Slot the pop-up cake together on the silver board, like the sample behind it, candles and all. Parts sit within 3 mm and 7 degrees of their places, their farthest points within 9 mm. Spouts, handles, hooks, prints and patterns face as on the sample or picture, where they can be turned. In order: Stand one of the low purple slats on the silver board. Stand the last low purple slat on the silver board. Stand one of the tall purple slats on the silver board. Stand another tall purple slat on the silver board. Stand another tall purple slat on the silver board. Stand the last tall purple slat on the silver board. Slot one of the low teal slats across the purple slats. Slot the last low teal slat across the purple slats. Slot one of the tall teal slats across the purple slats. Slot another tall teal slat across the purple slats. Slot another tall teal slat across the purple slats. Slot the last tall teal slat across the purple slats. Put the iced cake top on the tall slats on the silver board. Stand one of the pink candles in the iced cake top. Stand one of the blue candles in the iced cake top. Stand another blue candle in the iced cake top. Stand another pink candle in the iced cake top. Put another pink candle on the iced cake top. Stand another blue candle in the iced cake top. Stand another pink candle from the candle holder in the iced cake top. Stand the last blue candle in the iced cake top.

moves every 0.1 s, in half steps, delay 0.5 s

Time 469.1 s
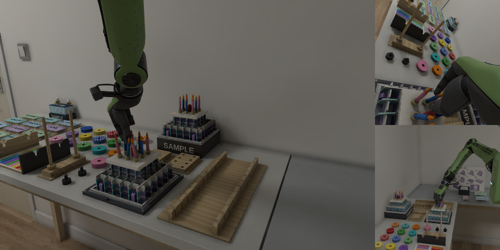C517 R458558410511599510444498583005t515533624i515562626m506544573r490540565e469455341

R500458500e500460498
R498448500e500454498
R498446500e500452498
R500450498e500454500
R500462498e500460498
R500480498e500478498
hold
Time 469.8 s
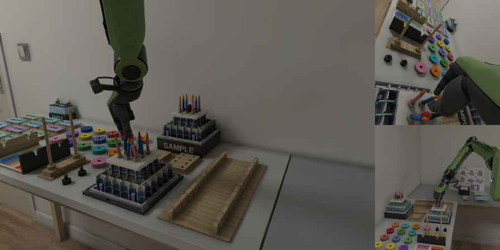C517 R458553411511599511444497583005t515533624i515562626m506544574r490540566e469450341

hold
hold
hold
R489514491499512504500t500498500i500501500
R480528479499524506500
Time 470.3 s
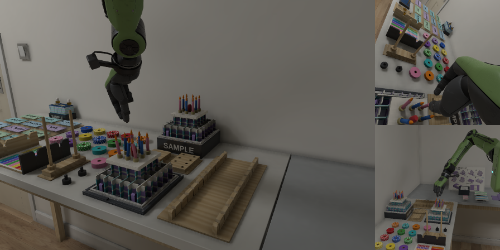C517 R458542410511599511444498583005t515533624i515562626m506544574r490540566e469439340

R479532473497528508500
R483526478497524506500
R488514486
R494504497500506500500
hold
